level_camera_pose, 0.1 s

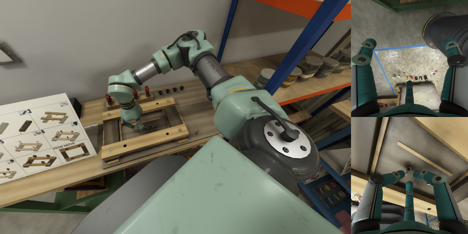R -191 531 360, 0 100 0, 95 0 30, 21, tips 0 -20 145, 15 9 145, -15 9 145. L -509 316 -105, 0 100 0, 74 0 68, 142, tips 0 82 147, 71 -41 147, -71 -41 147. Base. Head -42 52. Camera 598, 0 79 61, 100 0 0
R452633340500600500595500530021t500500500i500500500m500500500 L373579224500600500574500568142t500500500i500500500m500500500 B500500500 E500500

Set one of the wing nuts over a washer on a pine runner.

R452639340500600500596500530026t500499501i503502501m497502501
